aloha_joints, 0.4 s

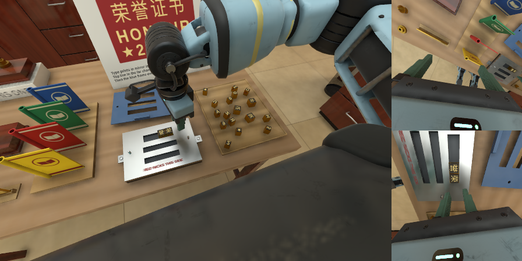R joints 131 24 -100 109 -84 81 -16, 457 -62 62, 1 1 -100, 99 16 1, 29. L joints 152 65 -96 108 -71 106 -123, 450 350 233, 0 0 -100, 20 -98 0, 110. Torso joints 333. Base. Head -20 58. Camera 202 -23 419, 49 -18 -85, -35 -94 0
[2.649, 1.127, -1.669, 1.891, -1.240, 1.850, -2.139, 1.00, 2.294, 0.426, -1.746, 1.898, -1.474, 1.415, -0.280, 0.26, 0.333, 0.000, 0.000, 0.000, -0.353, 1.015]

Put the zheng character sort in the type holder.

[2.642, 1.129, -1.673, 1.895, -1.244, 1.844, -2.140, 1.00, 2.292, 0.739, -1.764, 2.025, -1.506, 1.443, -0.919, 0.26, 0.337, 0.000, 0.000, 0.000, -0.352, 1.014]
